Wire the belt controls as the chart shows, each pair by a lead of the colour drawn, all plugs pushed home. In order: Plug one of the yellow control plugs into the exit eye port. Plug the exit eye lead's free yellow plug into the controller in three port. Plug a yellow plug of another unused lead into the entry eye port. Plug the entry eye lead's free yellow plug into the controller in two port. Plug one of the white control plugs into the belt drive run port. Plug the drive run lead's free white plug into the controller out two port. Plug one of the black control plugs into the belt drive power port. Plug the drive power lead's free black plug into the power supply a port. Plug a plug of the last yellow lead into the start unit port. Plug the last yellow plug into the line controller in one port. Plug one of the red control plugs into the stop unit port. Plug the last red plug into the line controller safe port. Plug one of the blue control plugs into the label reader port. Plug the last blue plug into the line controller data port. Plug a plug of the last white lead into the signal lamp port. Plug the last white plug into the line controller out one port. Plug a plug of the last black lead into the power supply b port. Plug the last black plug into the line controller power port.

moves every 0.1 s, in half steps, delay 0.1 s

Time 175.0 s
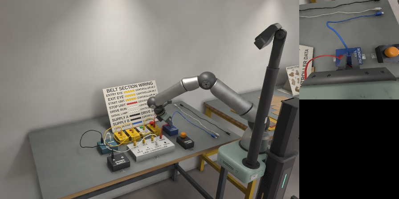C523 R540701626553579530549501413013e580607581

hold
hold
hold
hold
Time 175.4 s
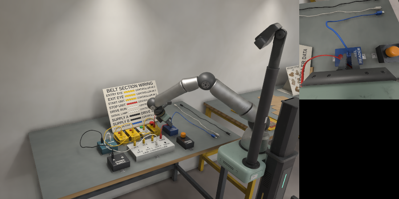C523 R540703626553579530549500413013e580608581

R498516501
R498524501
R498524501
hold
R498510501
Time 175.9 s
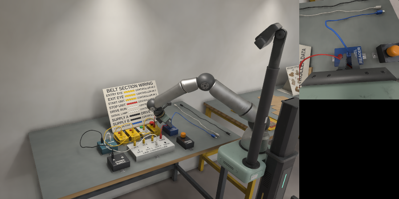C523 R540705626554579530549500413013e579609581

R498504501
hold
R498502501
hold
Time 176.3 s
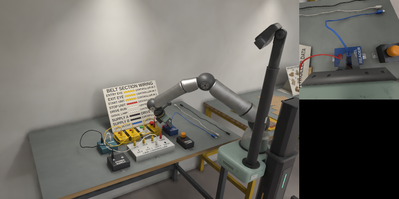C523 R540704626553579530549500413013e579609581

hold
R498502501500498500523
hold
hold
hold
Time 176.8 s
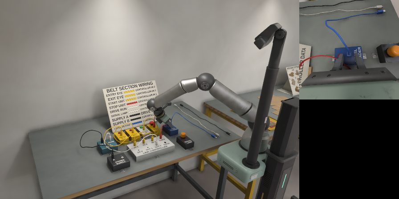C523 R540705626553579530549500413036e579609581

R496494498
R491484494
R483462490
R475434486
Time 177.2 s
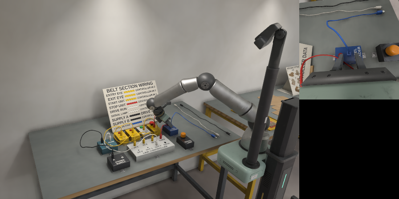C523 R538700625553579530550500413036e580608580

R478412486
R488396494
R498382497
R505376497
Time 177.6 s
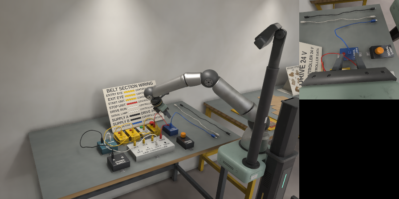C523 R535678623553579530550500413036e585601578

R527388486490496497500
R563416471473488492500
R588444462456478489500
R597468464446472489500
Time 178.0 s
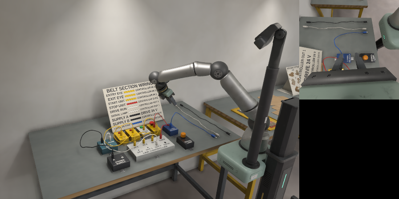C523 R547658618554582520557482420036e599587578

R595488468443470491500
R592498474441468495500
R588504482438468499500
R584508487438468502500
